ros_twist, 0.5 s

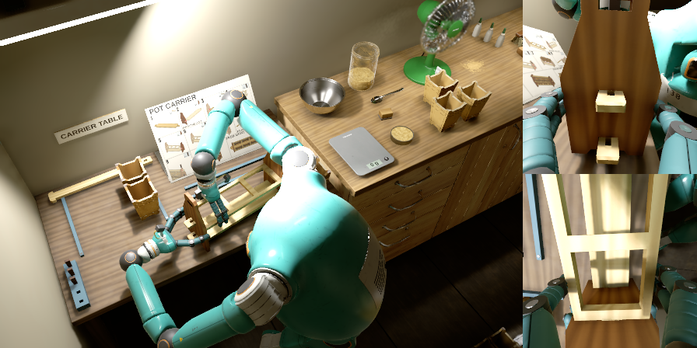R 349 -102 114, -2 -1 -100, -82 57 1, 105, tips 0 -61 146, 12 61 147, -12 60 147. L 393 -40 101, -58 -82 -3, -82 58 0, 119, tips 0 68 146, 12 -68 147, -12 -68 147. Base. Camera -124 805 1443, 20 -63 -75, -96 -28 -2

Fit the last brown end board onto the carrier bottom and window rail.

right_twist: {linear: {x: 0.001, y: 0.001, z: -0.003}, angular: {x: 0.00, y: 0.00, z: 0.00}}
right_gripper: {position: 0.109}
right_thumb: {thumb_x: 0.000, thumb_y: -0.080, thumb_z: 0.002}
right_index: {index_x: 0.000, index_y: 0.063, index_z: -0.002}
right_middle: {middle_x: 0.000, middle_y: 0.065, middle_z: -0.002}
left_twist: {linear: {x: 0.001, y: 0.001, z: -0.003}, angular: {x: 0.00, y: 0.00, z: 0.00}}
left_gripper: {position: 0.124}
left_thumb: {thumb_x: 0.000, thumb_y: 0.068, thumb_z: -0.008}
left_index: {index_x: 0.000, index_y: -0.053, index_z: -0.008}
left_middle: {middle_x: 0.000, middle_y: -0.057, middle_z: -0.008}
cmd_vel: {linear: {x: 0.000, y: 0.000}, angular: {z: 0.000}}
